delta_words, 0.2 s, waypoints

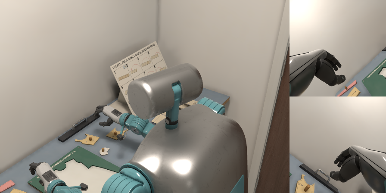R -211 928 1327, -64 65 40, -52 -76 40, 26, tips 15 26 124, 21 67 125, 4 68 125. L -387 916 947, -54 67 51, 49 74 -46, 27, tips 15 -26 124, 21 -68 125, 4 -67 125. Base. Camera 1056, 0 52 86, 100 0 0

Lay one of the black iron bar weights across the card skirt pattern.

R left 40 down 8 away 39 tipaway 0 close 1t500500500i500499500m500500500 L right 0 tipaway 0 open 1t500500500i500499499m500500500 B500501500
